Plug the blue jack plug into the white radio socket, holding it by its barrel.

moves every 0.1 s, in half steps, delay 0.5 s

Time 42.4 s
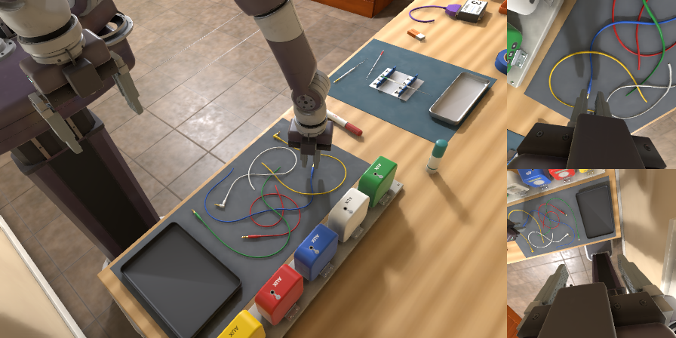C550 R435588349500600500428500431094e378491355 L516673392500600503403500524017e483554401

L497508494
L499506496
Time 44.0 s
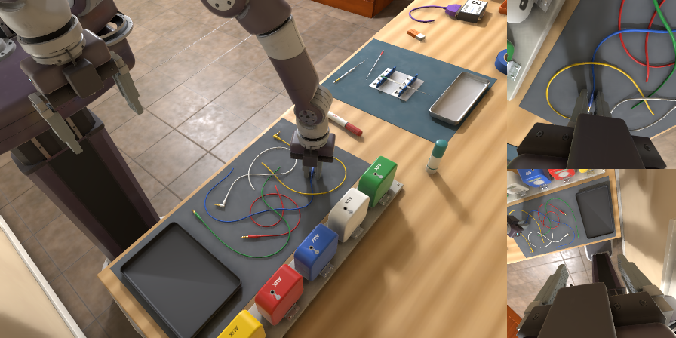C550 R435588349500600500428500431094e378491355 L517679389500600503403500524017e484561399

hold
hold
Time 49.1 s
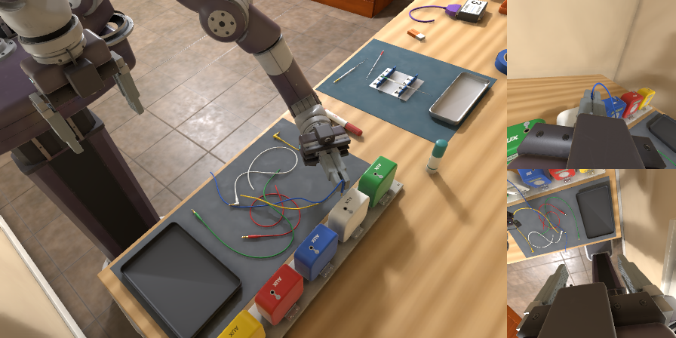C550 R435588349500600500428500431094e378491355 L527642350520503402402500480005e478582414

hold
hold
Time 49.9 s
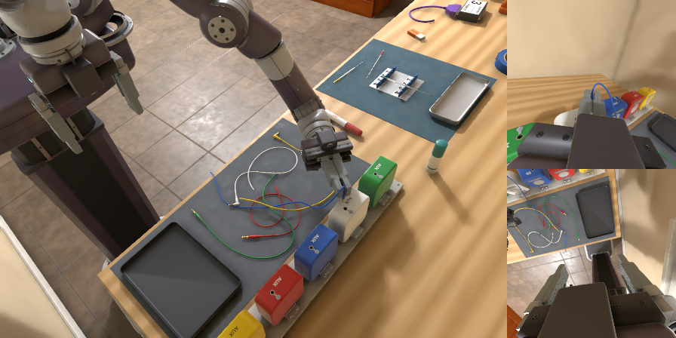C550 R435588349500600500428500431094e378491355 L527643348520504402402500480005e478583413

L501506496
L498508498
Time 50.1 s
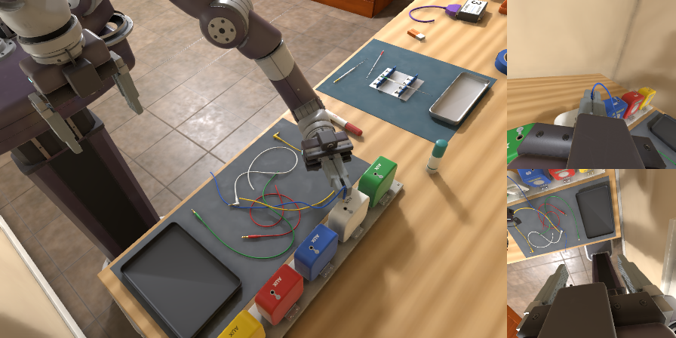C550 R435588349500600500428500431094e378491355 L527643348519504402402500481005e478583413

L496510501
L496510501
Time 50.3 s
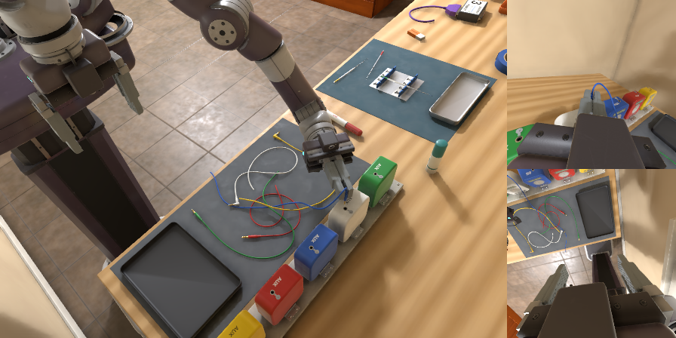C550 R435588349500600500428500431094e378491355 L528643347519504402402500481005e478584412

L498508500
L498510500500498500500
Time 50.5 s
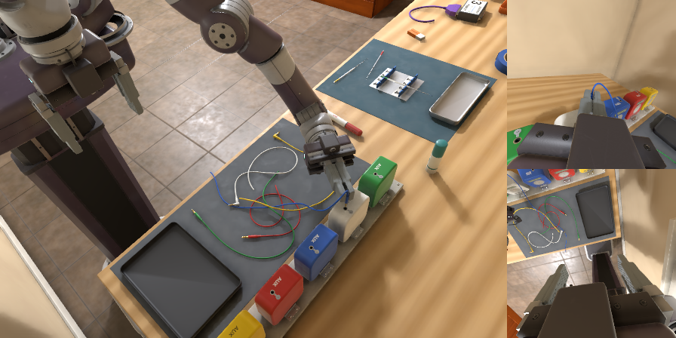C550 R435588349500600500428500431094e378491355 L529644347519504402402500481005e478586412

hold
hold
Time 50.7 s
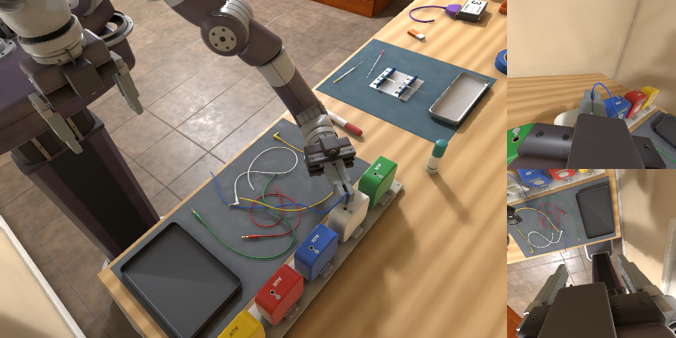C550 R435588349500600500428500431094e378491355 L528646346519504402402500481005e478587412

L498502500
hold
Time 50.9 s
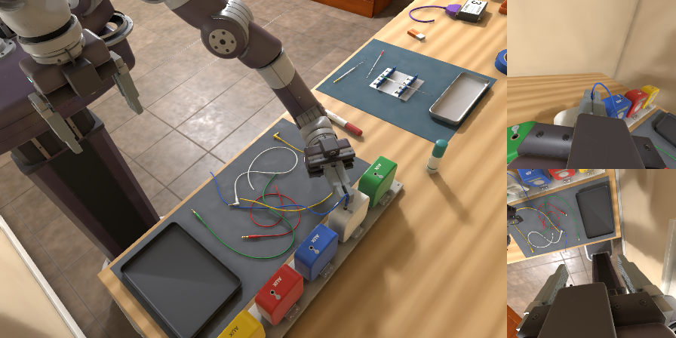C550 R435588349500600500428500431094e378491355 L528647347519503402402500481005e477589412

hold
L498504500
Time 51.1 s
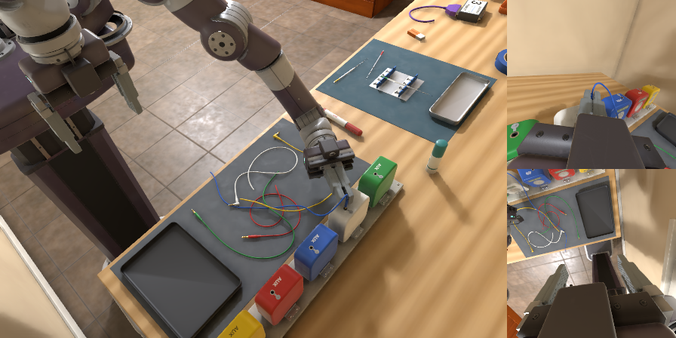C550 R435588349500600500428500431094e378491355 L528648347520503402402500480005e477590412

L498508500
L498512500
L498516498
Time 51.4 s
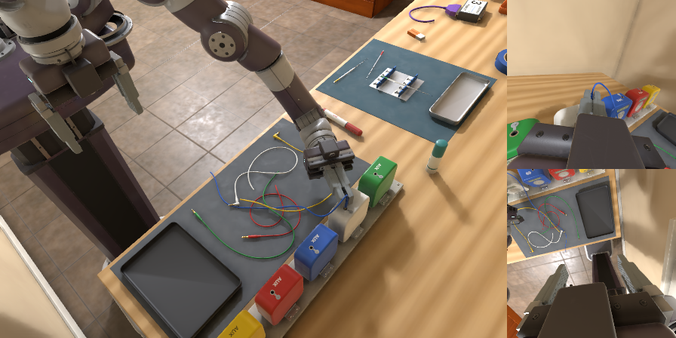C550 R435588349500600500428500431094e378491355 L528648347520503402402500480005e477590412

L498518498
L498520498
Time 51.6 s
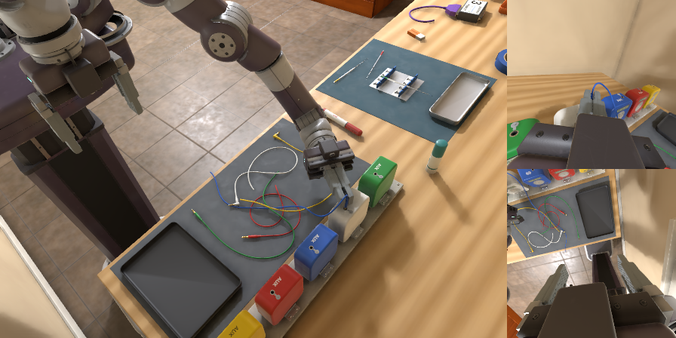C550 R435588349500600500428500431094e378491355 L528648347520503402402500480005e477590412

L498518500
L498520500
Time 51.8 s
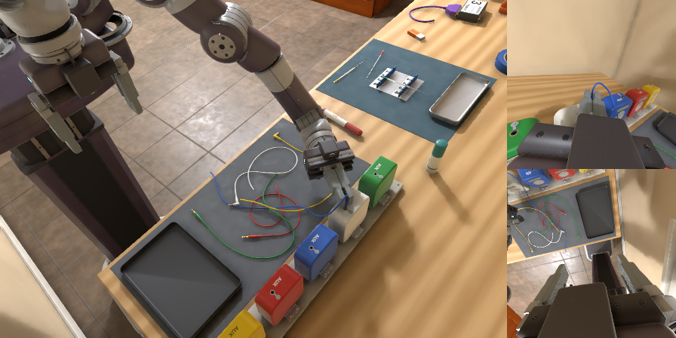C550 R435588349500600500428500431094e378491355 L528648347520502402402500480005e477591412

L498524500
L498526500
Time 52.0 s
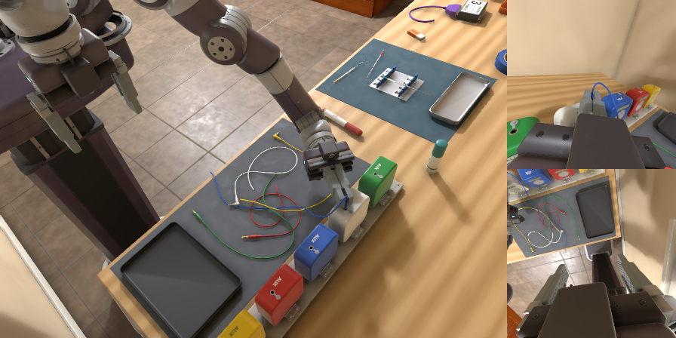C550 R435588349500600500428500431094e378491355 L528649347520502402402501480005e477592412

L498528500
L498528498
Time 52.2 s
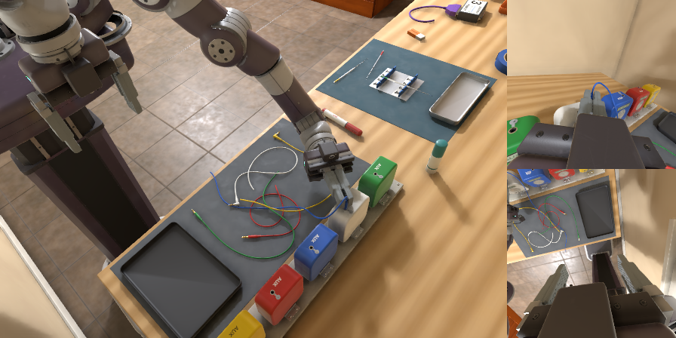C550 R435588349500600500428500431094e378491355 L528649347520501402402501480005e477594412

L498528500
L498528500
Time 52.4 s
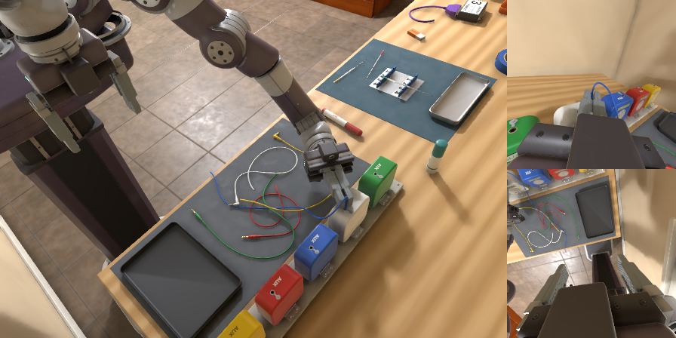C550 R434588349500600500428500431094e378491355 L528649347520501402402501480005e476595412

L502502498500500500500
hold
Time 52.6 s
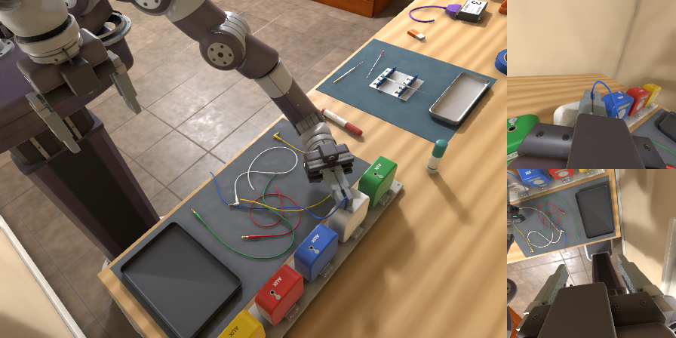C550 R434588349500600500428500431094e378491355 L528650347520500402402501480005e476596412

hold
hold
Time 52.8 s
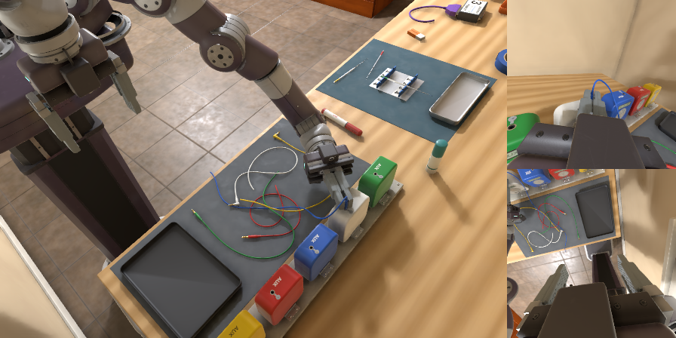C550 R434588349500600500428500431094e378491355 L528651347520500402402501480005e476597412

hold
hold
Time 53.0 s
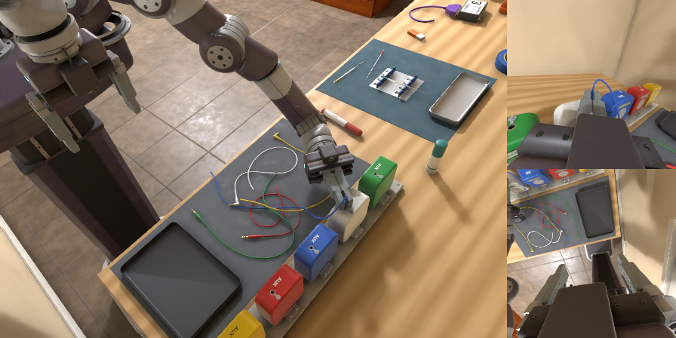C550 R434587349500600500428500431094e378491355 L528651347519500402402501481005e476597412

L502498498
L502496498
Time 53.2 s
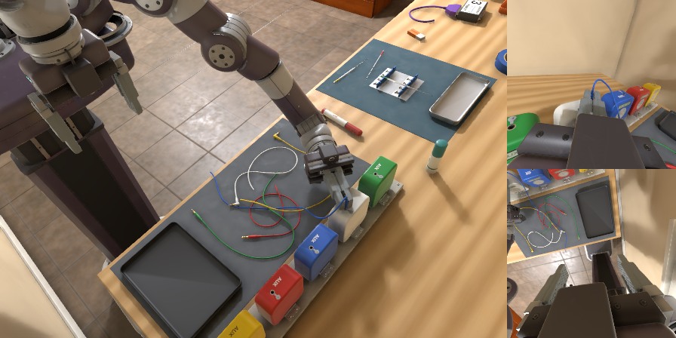C550 R435588349500600500428500431094e378491355 L528651347519500402402501481005e476596412

hold
hold
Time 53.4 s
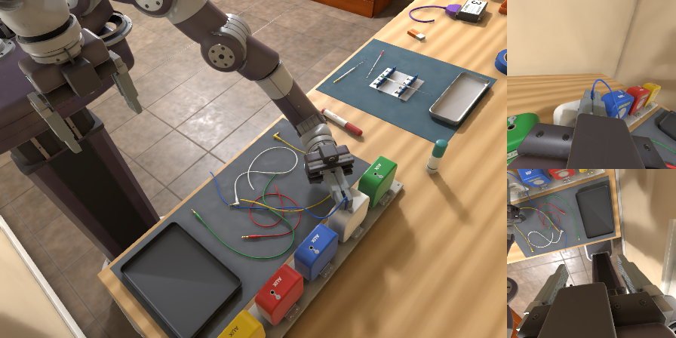C550 R435588349500600500428500431094e378491355 L528651347519500402402501481005e476597412

hold
L502494498
hold
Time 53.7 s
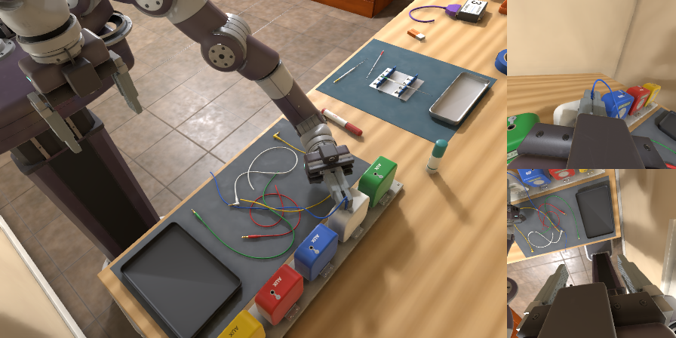C550 R435588349500600500428500431094e378491355 L528651347519500402402501481005e476596412

hold
hold
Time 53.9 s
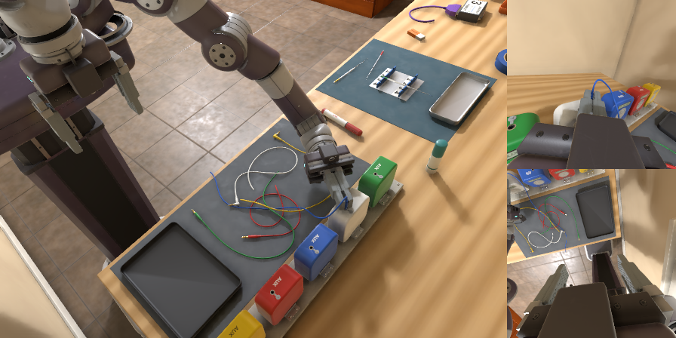C550 R435588349500600500428500431094e378491355 L528651347519500402402501481005e476596412

hold
L498498500500500500500
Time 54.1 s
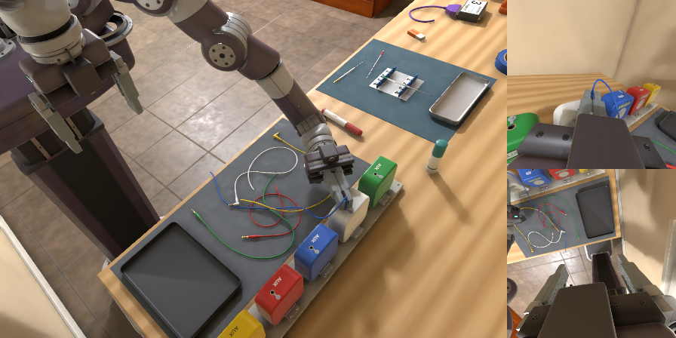C550 R435588349500600500428500431094e378491355 L528651347519500402402501481005e476596412

hold
hold
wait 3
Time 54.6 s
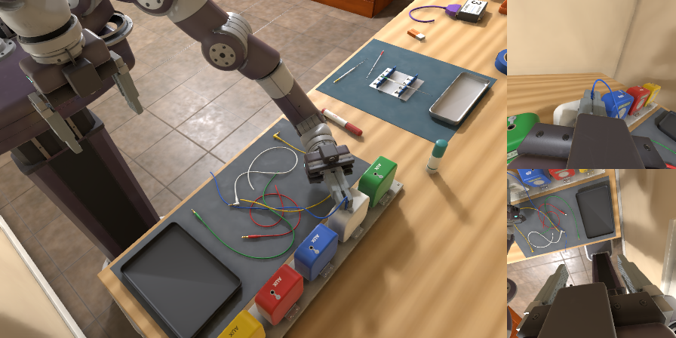C550 R435588349500600500428500431094e378491355 L528651347519501402402500481005e476596412

hold
hold
L498498500500500500517
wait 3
L496494503500500500518
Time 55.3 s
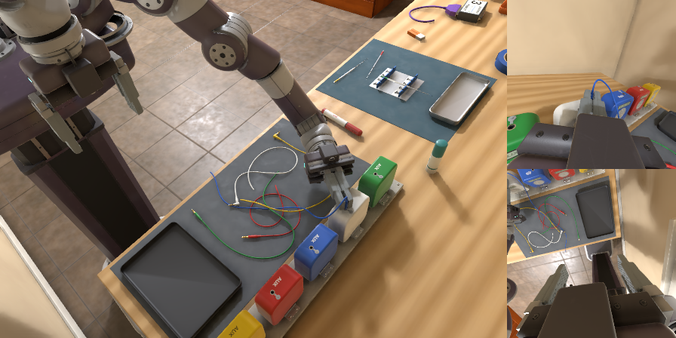C550 R435588349500600500428500431094e378491355 L528651347519500402402500481005e476596412

L494486515500498498500
L495474529
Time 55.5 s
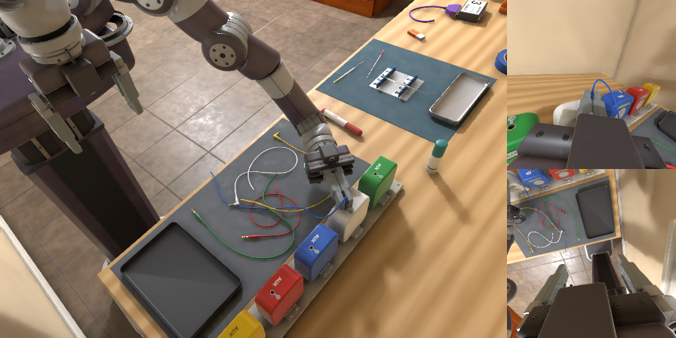C550 R435588349500600500428500431094e378491355 L528651347519500402402500481019e476596412

L489458544
L486446553
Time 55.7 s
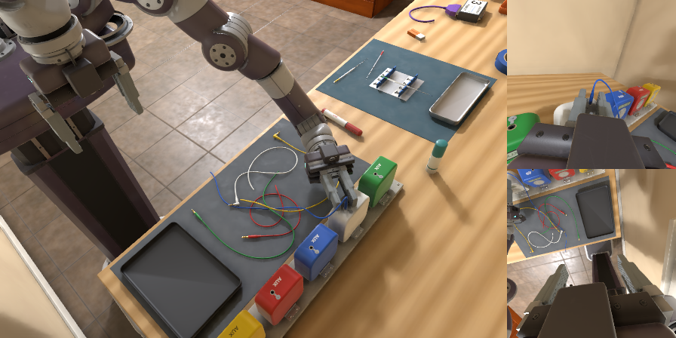C550 R435588349500600500428500431094e378491355 L528651347519500402402500481022e476596412

L484438551
L487438545
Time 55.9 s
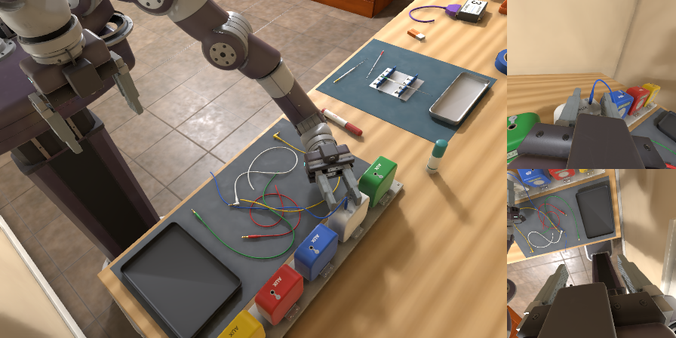C550 R435588349500600500428500431094e378491355 L528650347519500402402500481040e476595412

L489446532
L491460522
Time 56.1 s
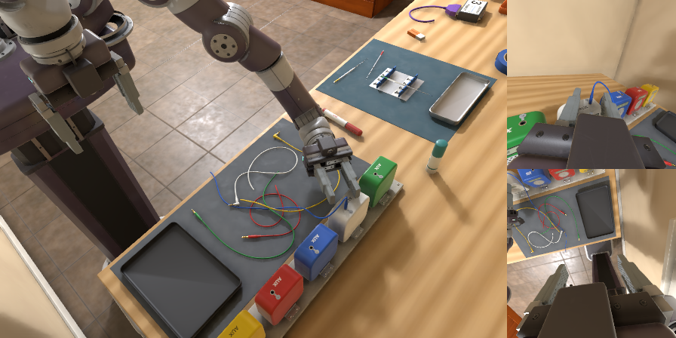C550 R435588349500600500428500431094e378491355 L528647351520500402402501480040e477592414

L494478511
L496490503
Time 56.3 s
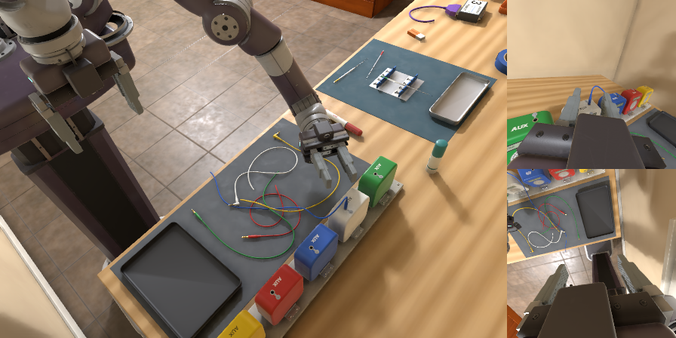C550 R435588349500600500428500431094e378491355 L527642357521501402402501479040e478585417

hold
hold
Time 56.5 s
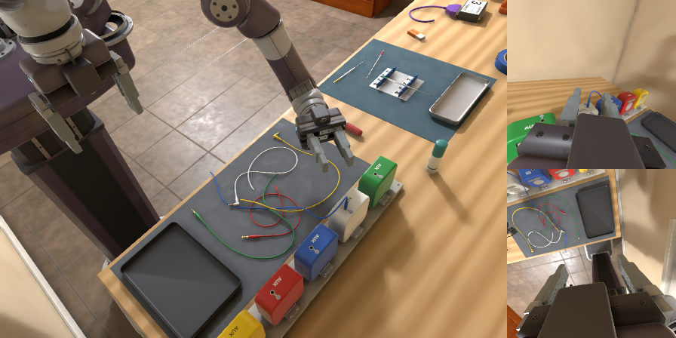C550 R435588349500600500428500431094e378491355 L526635362521501402402501479040e479577420

L473506507511500502486
L447514513525500504500
